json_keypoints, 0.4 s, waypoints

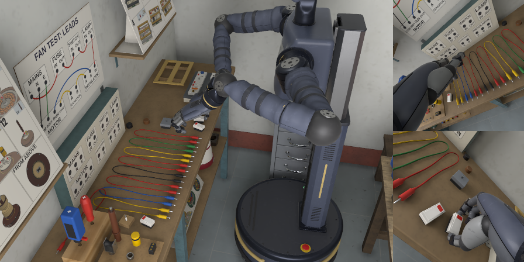R 443 1 826, 0 0 -100, 100 9 0, 25, tips 15 20 124, 15 75 125, 6 44 72, -10 40 64, -21 39 57. L 380 390 1069, 0 0 -100, -100 0 0, 0, tips 64 -96 80, 23 -80 105, 5 -84 111, -13 -78 106, -31 -69 91. Base. Camera 137 1464 1947, 17 -76 -63, -98 -19 -3
{"right": {"points": [442.6, 1.8, 945.6, 420.8, -0.6, 825.6, 465.2, 3.4, 825.7], "thumb": [15.1, 19.7, 124.1], "index": [15.0, 75.1, 125.4], "middle": [6.4, 43.5, 71.9], "ring": [-9.8, 40.0, 63.9], "little": [-21.0, 39.2, 57.3]}, "left": {"points": [379.8, 390.1, 1189.1, 369.8, 390.1, 1069.1, 389.8, 390.1, 1069.1], "thumb": [64.3, -96.0, 80.0], "index": [23.0, -80.3, 104.8], "middle": [4.7, -84.2, 111.0], "ring": [-13.4, -78.4, 106.1], "little": [-31.4, -68.8, 91.2]}, "base": [0.0, 0.0, 0.000]}

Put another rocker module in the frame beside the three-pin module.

{"right": {"points": [443.2, 0.3, 952.6, 428.8, -1.4, 832.6, 458.2, 1.2, 832.7], "thumb": [16.1, 33.7, 122.1], "index": [17.0, 62.1, 123.4], "middle": [6.4, 43.5, 67.3], "ring": [-9.7, 39.9, 59.3], "little": [-20.0, 39.2, 54.3]}, "left": {"points": [380.2, 389.8, 1188.7, 370.2, 389.8, 1068.7, 390.2, 389.9, 1068.7], "thumb": [64.8, -95.8, 79.3], "index": [22.9, -81.0, 105.3], "middle": [4.7, -84.1, 111.0], "ring": [-13.4, -78.3, 106.0]}, "base": [0.2, 0.0, 0.000]}
